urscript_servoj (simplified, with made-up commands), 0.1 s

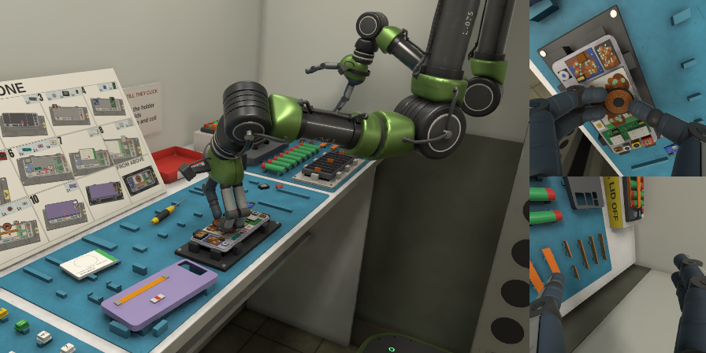R joints 0 -8 130 0 -112 0, 503 -219 177, 76 0 -64, 64 0 76, 126, tips 0 -75 146, 12 74 147, -12 74 147. L joints 50 -2 104 39 -91 106, 380 470 36, 0 0 -100, 88 -47 0, 23, tips 0 20 129, 12 -20 131, -12 -20 131. Torso joints 685. Base. Camera -71 1110 425, 47 -81 -35, -86 -52 6
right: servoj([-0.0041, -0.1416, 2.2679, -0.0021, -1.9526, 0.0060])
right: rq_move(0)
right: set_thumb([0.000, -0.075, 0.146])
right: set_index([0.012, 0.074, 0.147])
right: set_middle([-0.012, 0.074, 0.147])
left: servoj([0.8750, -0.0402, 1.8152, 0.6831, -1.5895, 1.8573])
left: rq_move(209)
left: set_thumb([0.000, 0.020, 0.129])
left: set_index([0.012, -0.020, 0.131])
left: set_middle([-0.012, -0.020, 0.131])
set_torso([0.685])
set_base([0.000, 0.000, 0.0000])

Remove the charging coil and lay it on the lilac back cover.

right: servoj([-0.0045, -0.1420, 2.2671, -0.0023, -1.9514, 0.0063])
right: set_thumb([0.000, -0.076, 0.146])
left: servoj([0.8769, -0.0339, 1.8650, 0.6843, -1.6338, 1.8908])
left: rq_move(238)
left: set_thumb([0.000, 0.006, 0.121])
left: set_index([0.012, -0.007, 0.125])
left: set_middle([-0.012, -0.009, 0.126])
set_base([0.000, 0.000, 0.0001])
